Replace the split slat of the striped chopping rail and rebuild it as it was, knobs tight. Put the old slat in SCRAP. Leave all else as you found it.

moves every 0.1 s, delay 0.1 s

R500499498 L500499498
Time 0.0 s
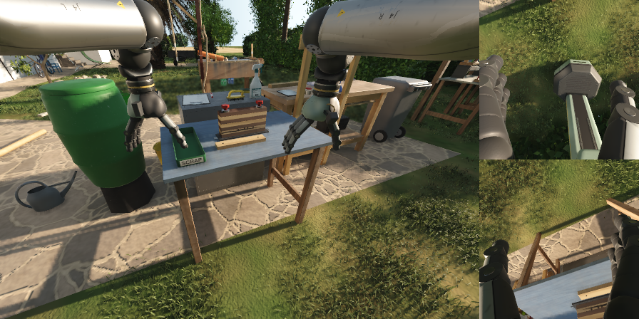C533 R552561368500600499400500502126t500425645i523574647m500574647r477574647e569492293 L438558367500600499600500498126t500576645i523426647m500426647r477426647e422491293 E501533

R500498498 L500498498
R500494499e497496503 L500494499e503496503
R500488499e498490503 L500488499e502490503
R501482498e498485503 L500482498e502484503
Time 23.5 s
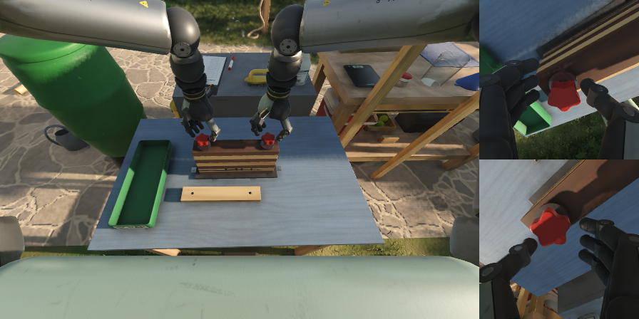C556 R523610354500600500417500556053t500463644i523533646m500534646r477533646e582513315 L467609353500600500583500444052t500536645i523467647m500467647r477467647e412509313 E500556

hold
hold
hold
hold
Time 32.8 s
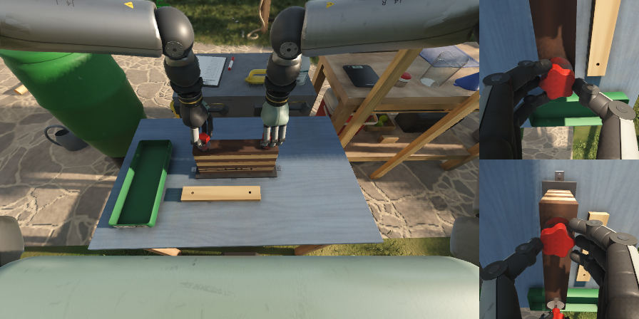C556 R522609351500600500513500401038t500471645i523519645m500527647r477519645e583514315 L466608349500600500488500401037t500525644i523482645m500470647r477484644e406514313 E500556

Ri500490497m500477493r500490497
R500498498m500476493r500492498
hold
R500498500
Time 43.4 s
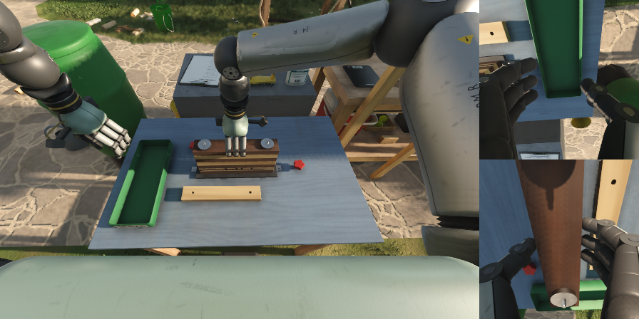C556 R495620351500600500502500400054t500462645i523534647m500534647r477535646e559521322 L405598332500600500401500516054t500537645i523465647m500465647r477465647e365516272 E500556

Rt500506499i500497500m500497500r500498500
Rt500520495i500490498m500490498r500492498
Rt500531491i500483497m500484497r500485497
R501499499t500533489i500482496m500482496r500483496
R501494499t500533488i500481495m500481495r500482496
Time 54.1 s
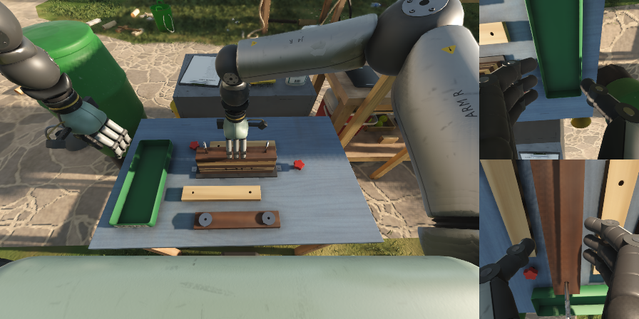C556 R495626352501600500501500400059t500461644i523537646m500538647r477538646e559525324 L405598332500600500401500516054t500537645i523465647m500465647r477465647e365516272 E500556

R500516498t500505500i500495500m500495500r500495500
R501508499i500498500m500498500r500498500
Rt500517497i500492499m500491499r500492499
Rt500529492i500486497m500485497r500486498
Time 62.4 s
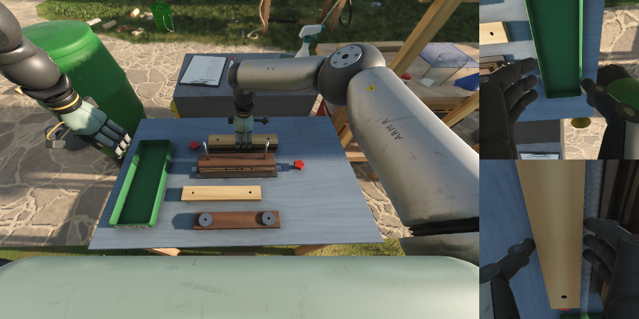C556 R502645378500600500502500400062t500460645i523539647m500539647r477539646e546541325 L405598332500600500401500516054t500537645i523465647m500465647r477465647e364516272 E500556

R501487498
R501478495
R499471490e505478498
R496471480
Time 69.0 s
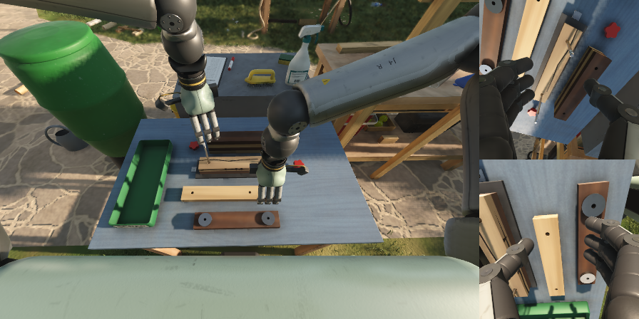C556 R519628313500600500501500400064t500458645i523540647m500540647r477540647e584521318 L474593346500600500468500595063t500541645i523460647m500460647r477460647e412497306 E500556

L543513508501519500500e541507515
L535525506501516499500e534514516
L524537504500511499500
L513544501500506499500
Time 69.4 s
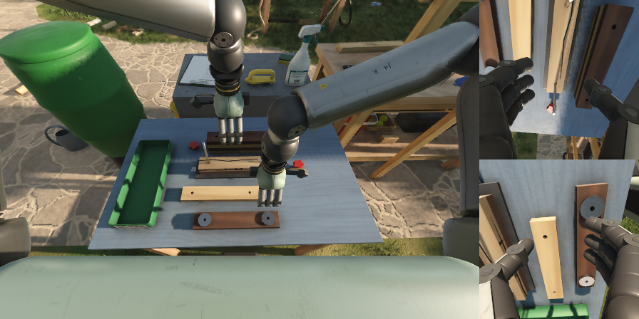C556 R519630312500600500501500400064t500458645i523540647m500540647r477540647e583523318 L491602350500600500494500600063t500541645i523460647m500460647r477460647e430500312 E500556

L505549500
L500549499
L499550499501500500500e508530513
L499545499e509526510
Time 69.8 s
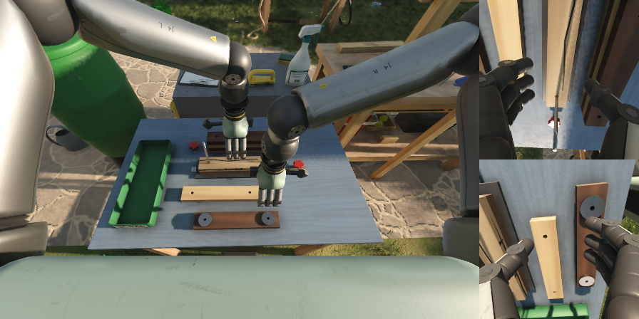C556 R519630312500600500501500400064t500458645i523540647m500540647r477540647e583523318 L494623350500600499498501600063t500541645i523460647m500460647r477460647e436512319 E500556

L499539498
L500529498
L500519499
L499509499
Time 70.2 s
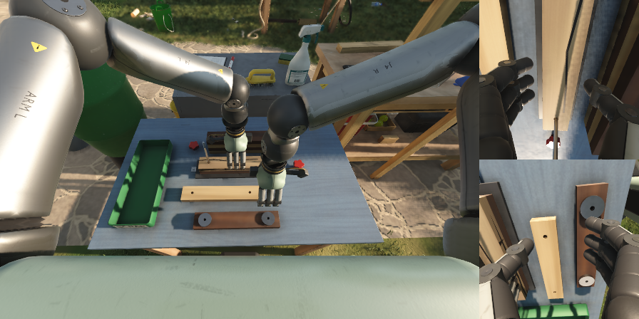C556 R519630312500600500501500400064t500458645i523540647m500540647r477540647e583522318 L494639350500600500498500600063t500541645i523460647m500460647r477460647e439523323 E500556

hold
hold
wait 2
R499500499
R498500499 L498500499
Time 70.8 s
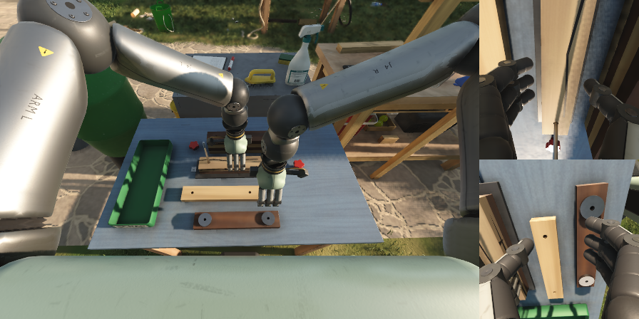C556 R519630312500600500501500400064t500458645i523540647m500540647r477540647e583522318 L494641350500600500498500600063t500541645i523460647m500460647r477460647e439524324 E500556

R498500499
hold
L500499499
hold
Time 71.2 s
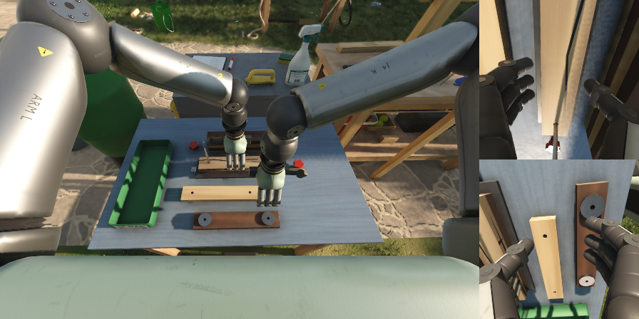C556 R519630312500600500501500400064t500458645i523540647m500540647r477540647e583523318 L494641350500600500498500600063t500541645i523460647m500460647r477460647e439524324 E500556

L500500499
L499503500
L499506500t500498500i500502500m500502500r500502500
L499511500t500495500i500506500m500506500r500506500
L499515500i500505500m500509500r500509500e501517504
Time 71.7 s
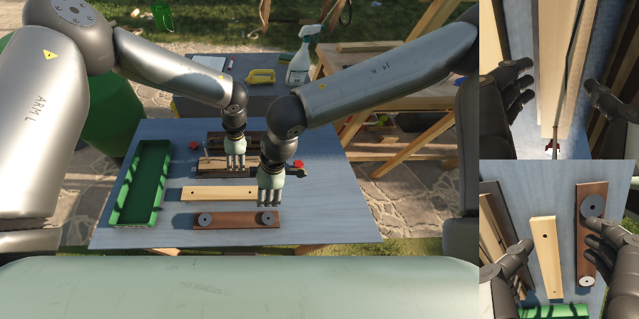C556 R519630312500600500501500400064t500458645i523540647m500540647r477540647e583523318 L494642350500600500498500600063t500541645i523461647m500460647r477460647e439526324 E500556

L500513499t500495500i500505500m500505500r500505500e499518504
L500508499t500495500i500505500m500506500r500505500e498514503
Lt500500499i500505500m500500499r500500499
Lt500492499i500503500m500505499r500505499
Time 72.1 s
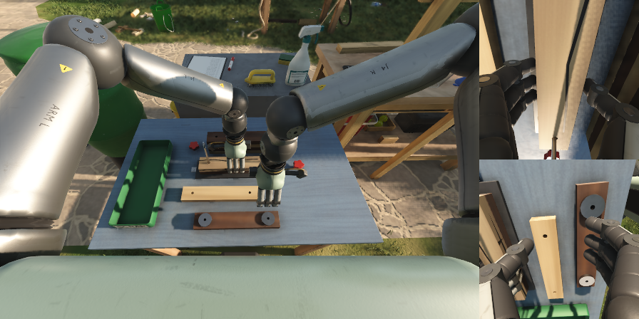C556 R519630312500600500501500400064t500458645i523540647m500540647r477540647e583523319 L494648351500600500498500600053t500537645i523466647m500466647r477466647e439532325 E500556

Lt500479495i500509498m500511498r500511498
Lt500467489i500515496m500517496r500517496
L499499499t500466488i500516496m500518496r500518496
L499494499t500466488i500518496m500519495r500519495
L500486499
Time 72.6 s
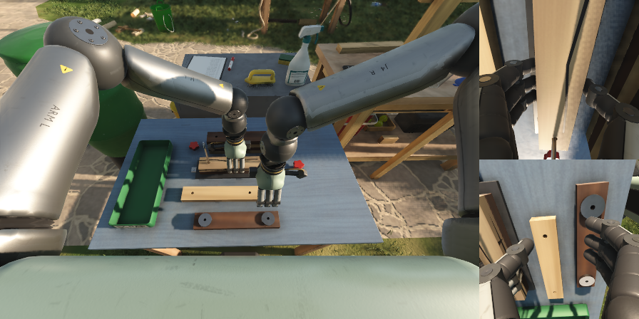C556 R519630312500600500501500400064t500458645i523540647m500540647r477540647e583523319 L493648351500600500498500600050t500535644i523468646m500468646r477468646e438533325 E500556

L500474499
L499464499
L500454499
L500449499
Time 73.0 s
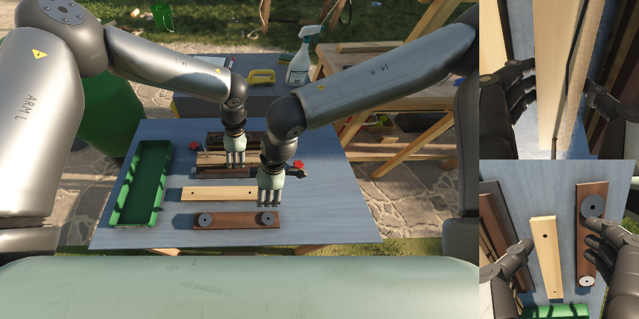C556 R519630312500600500501500400064t500458645i523540647m500540647r477540647e583523318 L494638351500600500498500600050t500535644i523468646m500468646r477468646e436526324 E500556

L500446499e496467488
L500450499e497470487
L499459499e498478490
R498499500 L497470499e497485493
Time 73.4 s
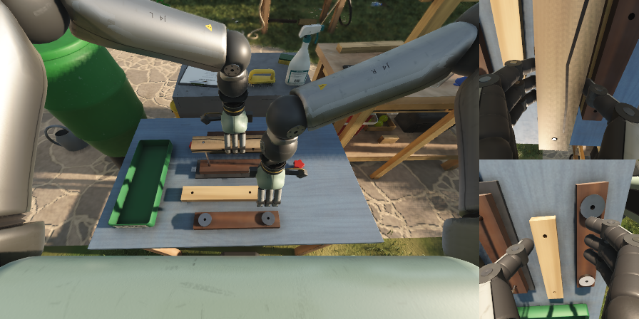C556 R519630312500600500501500400064t500458645i523540647m500540647r477540647e583523319 L494614351500600500498500600050t500535644i523468646m500468646r477468646e433512319 E500556

R493501501 L490481498500496500500e492491495
R486504501 L483492496500491500500e485497497
R475507504 L473498494500487500500e476501497
R464510507 L464498494500482500500e468502495
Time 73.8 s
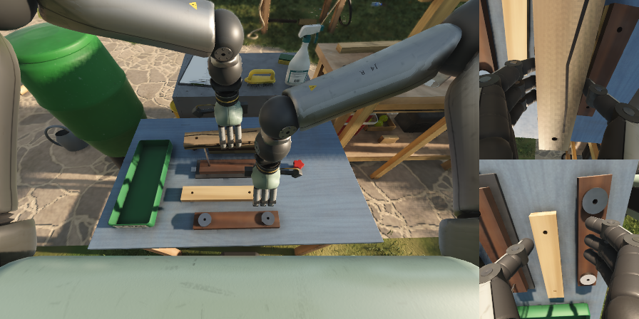C556 R516631313500600500501500400064t500458645i523540647m500540647r477540647e579523320 L490608350500600500492500600050t500535644i523468646m500468646r477468646e428507316 E500556

R455513508 L455499493500478500500e460503492
R450515509 L449499491500475500500e455504488
R449515509 L447499490499474500500e454505485
R452516508 L448498490499474500500e455505482
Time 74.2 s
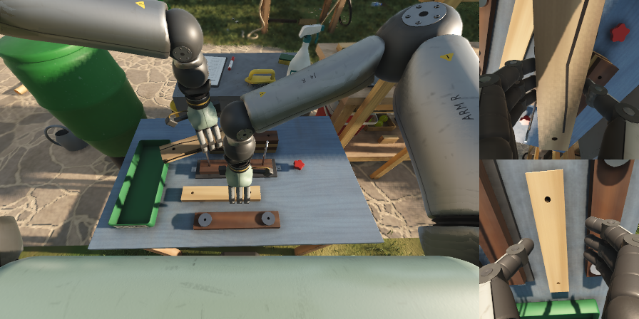C556 R498637317501600499501499400064t500458645i523540647m500540647r477540647e561528324 L472607347500600501461499592050t500535644i523468646m500468646r477468646e412508312 E500556

R464520507 L448499490500474500500e457506479
R477524504 L450499490500474500500e459507477
R489520502 L450498491500473501500e461508476
R498514500 L449498491500473501500e464509474
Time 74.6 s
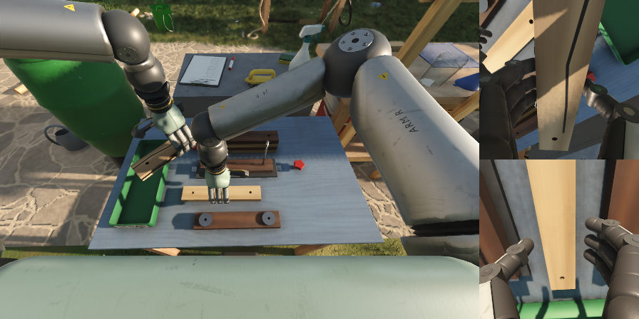C556 R481647321501600499501499400064t500458645i523540647m500540647r477540647e545536325 L446608343501600500424501565050t500535644i523468646m500468646r477468646e392511303 E500556

L450498490500474501500e466510472
R502501499 L450499490500474500500e468512471
L449501491500475500500e471514471
L452505491500476501500e475516474
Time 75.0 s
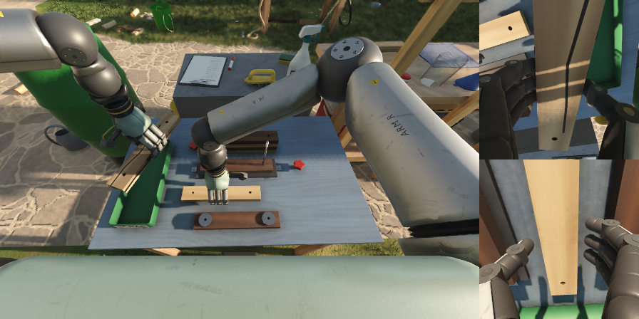C556 R481650321500600500501500400064t500458645i523540647m500540647r477540647e543539325 L426608340501600501406501534050t500535644i523468646m500468646r477468646e375515289 E500556

L460515492500479501500e481518481
L469527494500483501500e486519488
L480539496500489501500e492519497
L490545497500494501500e497518505
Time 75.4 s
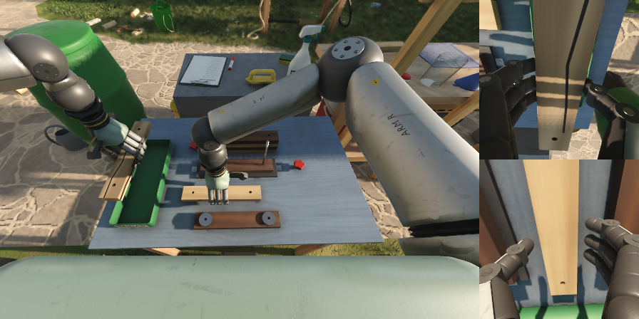C556 R481649321500600500501500400064t500458645i523540647m500540647r477540647e544539325 L407617337500600501400500501050t500535644i523468646m500468646r477468646e366523280 E500556

L496549498e499525510
L500550499e499533511
L501547499e499535508
L501543498e501530507
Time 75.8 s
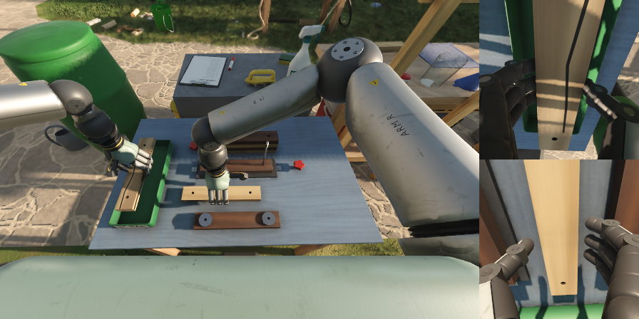C556 R481650321500600500501500400064t500458645i523540647m500540647r477540647e544539325 L404637336500600500400500497050t500535644i523468646m500468646r477468646e365535283 E500556

L502533498e502518507
L502522499t500476493i500513497m500514497r500514497
L502514499t500493499i500504500m500504500r500504500
L501508499t500501500i500499500m500499500r500499500
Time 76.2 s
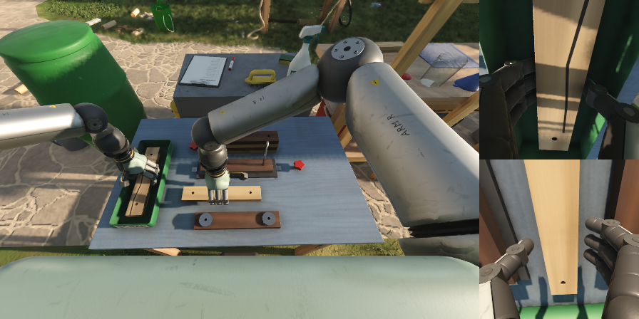C556 R481650321500600500501500400064t500458645i523540647m500540647r477540647e544539325 L405654336500600500400500498050t500535644i523468646m500468646r477468646e366544286 E500556

L501502499
Li500499500m500499500r500499500
Lt500500499i500499500m500499500r500499500
Lt500502500i500497500m500497500r500497500
Lt500503500i500497500m500497500r500497500
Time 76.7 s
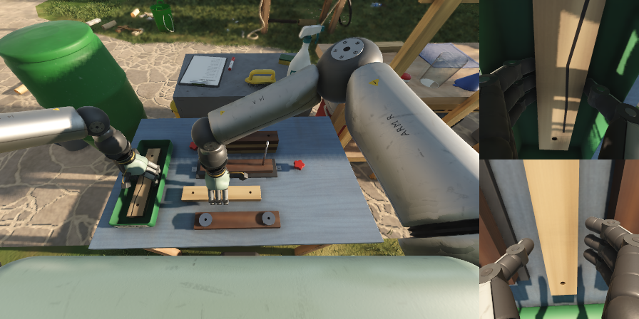C556 R481650321500600500501500400064t500458645i523540647m500540647r477540647e544539325 L405655336500600501400500498056t500538644i523464647m500464647r477464647e366545286 E500556

hold
Lt500501500i500498500m500498500
R502499499 L502499499r500499500
hold
Lt500500501
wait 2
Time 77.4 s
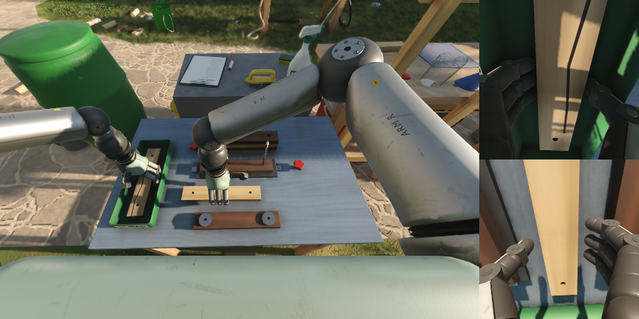C556 R481650321500600500501500400064t500458645i523540647m500540647r477540647e544539325 L405656336500600501400500498060t500540645i523462647m500462647r477463647e366545287 E500556

R501501499
R501504499
R501510499t500504500i500496500m500496500r500496500
R501515499t500507500i500493500m500493500r500493500
R501514499i500495500m500495500r500495500
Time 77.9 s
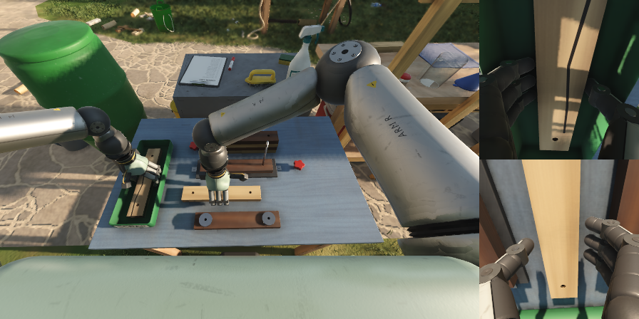C556 R481652321500600500501500400063t500459645i523539647m500539647r477539647e544541325 L405656336500600501400500498060t500540645i523462647m500462647r477463647e366545287 E500556

R501510499t500505500i500495500m500495500r500495500
R501505499t500500499i500495500m500495500r500495500
Rt500501500i500499500m500499500r500499500
R501500499t500515497i500494499m500494499r500494499
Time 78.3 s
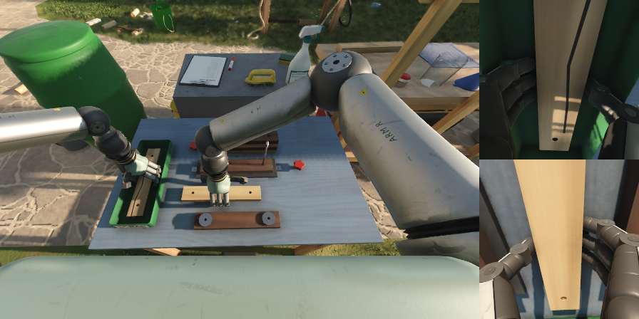C556 R481657321500600500501500400053t500463645i523534647m500534647r477534647e543544325 L405656336500600501400500498060t500540645i523462647m500462647r477463647e366545287 E500556

Rt500529492i500488497m500488497r500488497
Rt500535488i500483496m500483496r500483496
R501497499 L501495499
R501492499t500534488i500482496m500482496r500482496 L501490499
R501482499 L501479499
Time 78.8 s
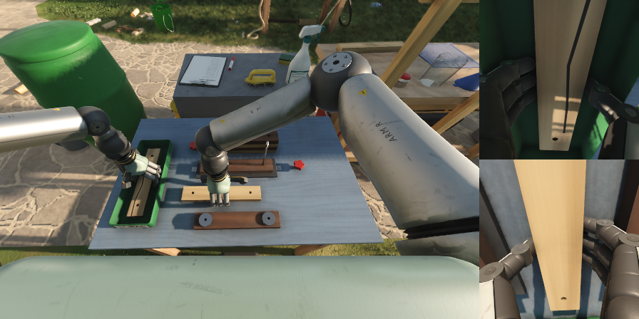C556 R481657321500600500501500400050t500465645i523533647m500533646r477533646e543544325 L405655336500600501400500498060t500540645i523462647m500462647r477463647e366545286 E500556

R500471499 L501468499
R501461498 L501458499
R501453499e508469497 L501451499
R501449499e507466495 L501447499
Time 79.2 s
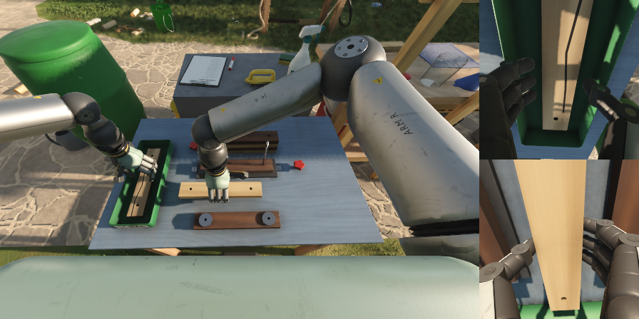C556 R481646321500600500501500400050t500465644i523533647m500533647r477533646e545537325 L405642336500600501400500498060t500540645i523462647m500462647r477463647e364541283 E500556

R501448499e508467494 L501446499e501476495
R502448502500500500500e510469493 L501446500499500500500e503469496
R504449506e511470492 L501446500e506465496
R509455515e512471491 L502450499e507465495
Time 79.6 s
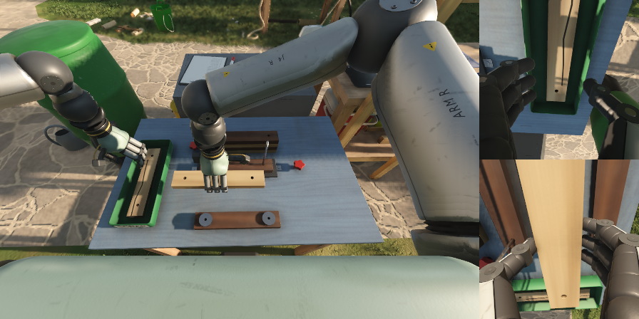C556 R481623322500600500501500400050t500465644i523533647m500533646r477533646e550522322 L405619336500600501400500498060t500540645i523462647m500462647r477463647e364531279 E500556

R514464525e511468488 L502456499e508469496
R518475535e511476490 L501467499e506479497
R520485541500499500500e510490495 L500479499e504488499
R520493541e508499499 L500489500e503493501
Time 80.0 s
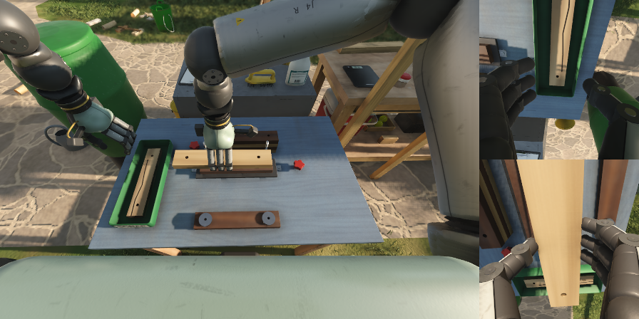C556 R486608333500600500501500400050t500465644i523533647m500533647r477533646e555509318 L405600337500600501400500498060t500540645i523462647m500462647r477463647e366518276 E500556

R518498536e504501501
R514501527
R510504516
R506507507
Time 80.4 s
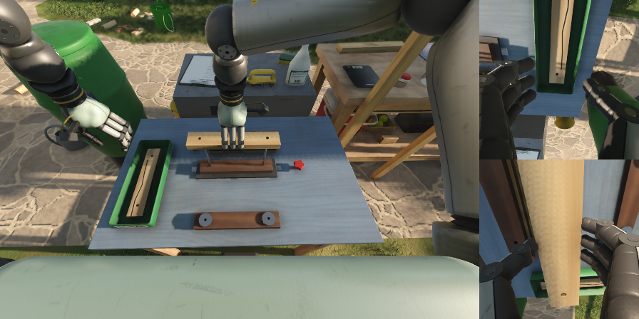C556 R494607348500600499501499400050t500465644i523533647m500533647r477533646e558509317 L405598336500600500400500498060t500540645i523462647m500462647r477463647e366516275 E500556

R503509501
R501507499
hold
hold
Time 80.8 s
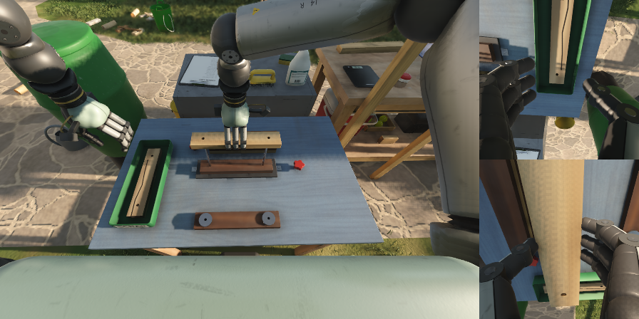C556 R495610351500600500501500400050t500465644i523533647m500533647r477533646e558512319 L405598336500600500400500498060t500540645i523462647m500462647r477463647e366516275 E500556

hold
hold
hold
R501497499
R501496499
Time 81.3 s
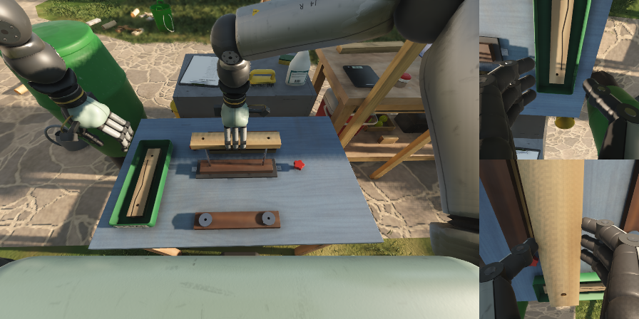C556 R495610351500600500501500400050t500465644i523533647m500533647r477533646e558512319 L405598336500600500400500498060t500540645i523462647m500462647r477463647e366516275 E500556

hold
R501500498
R501502499
R501503499
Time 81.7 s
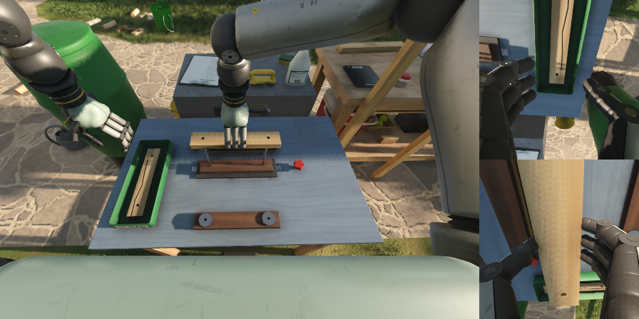C556 R495610351500600500501500400050t500465644i523533647m500533647r477533646e558512319 L405598336500600500400500498060t500540645i523462647m500462647r477463647e366516276 E500556

hold
hold
hold
R501503498
R501509499
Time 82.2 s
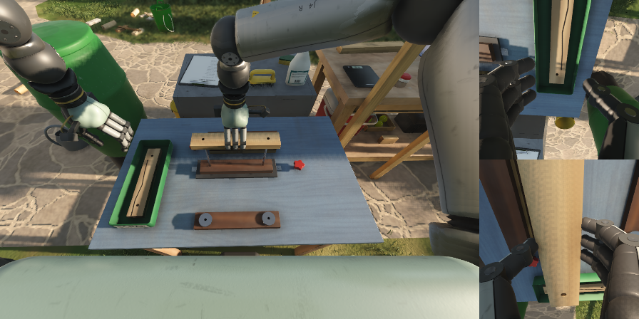C556 R495611351500600500501500400050t500465644i523533647m500533647r477533646e558512319 L405598336500600500400500498060t500540645i523462647m500462647r477463647e366516275 E500556

R502517499
R502523499
R501531499
R501537499
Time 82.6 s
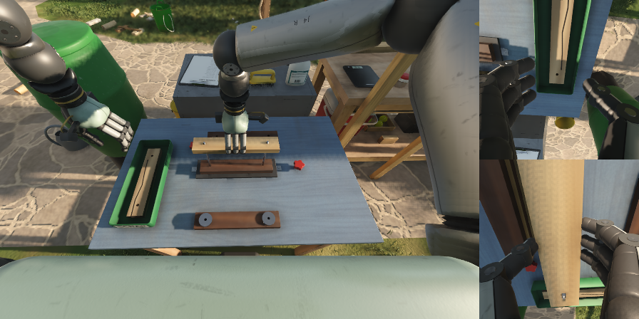C556 R495619351500600500501500400050t500465644i523533647m500533647r477533646e557517321 L405598336500600500400500498060t500540645i523462647m500462647r477463647e366516276 E500556

R501538499
R501534499
R501526499e492514503
R502518499e493510502
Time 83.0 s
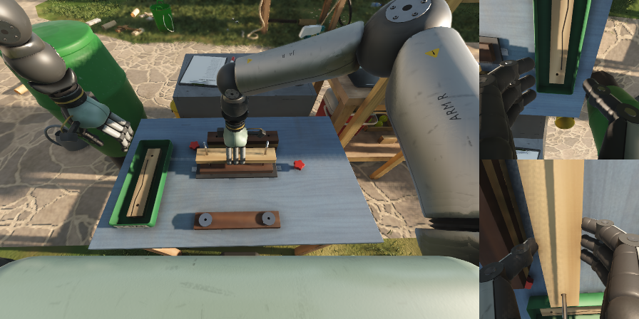C556 R495633351500600499501499400050t500465644i523533647m500533647r477533646e555527324 L405598336500600500400500498060t500540645i523462647m500462647r477463647e366516275 E500556

R501513499
R501512499
R501512499
R501512499t500526493i500486497m500486497r500486497
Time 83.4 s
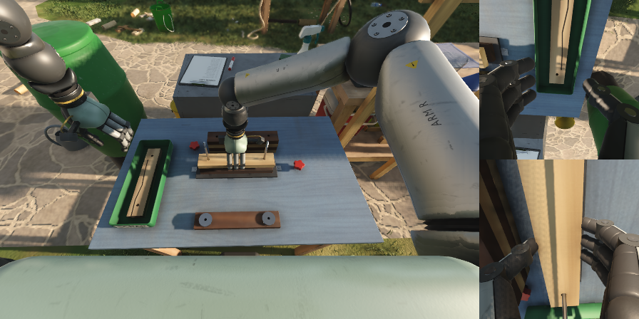C556 R495642351500600500502500400050t500465644i523533647m500533647r477533646e554531325 L405598336500600500400500498060t500540645i523462647m500462647r477463647e366516276 E500556

R501510499t500509498i500495499m500495499r500495499
R501506499t500499500i500501500m500501500r500501500
R501502499
Ri500501500m500501500
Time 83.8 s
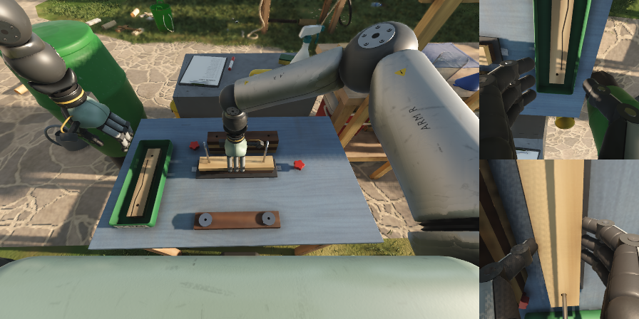C556 R495647351500600500502500400051t500465644i523534647m500534647r477534646e553534325 L405598336500600500400500498060t500540645i523462647m500462647r477463647e366516275 E500556

Rt500500499r500501500
Rt500498500i500503500m500503500r500503500
Rt500495500i500506500m500506500r500506500
Rt500494500i500505500m500505500r500505500
Rt500497500m500503500r500503500
